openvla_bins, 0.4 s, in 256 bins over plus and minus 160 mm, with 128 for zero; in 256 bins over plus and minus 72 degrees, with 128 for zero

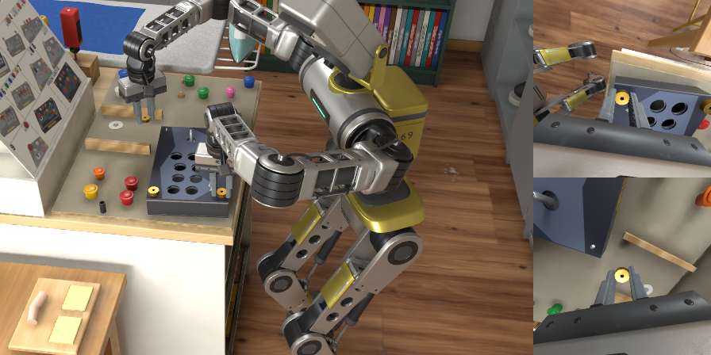R -315 -157 1899, -4 76 65, -84 32 -43, 23. L -104 31 1696, -4 76 65, -99 -10 6, 22. Base. Camera 2071, 4 -76 -65

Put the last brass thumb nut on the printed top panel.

152 123 109 130 88 95 28 128 128 128 128 128 128 28 128 128 128
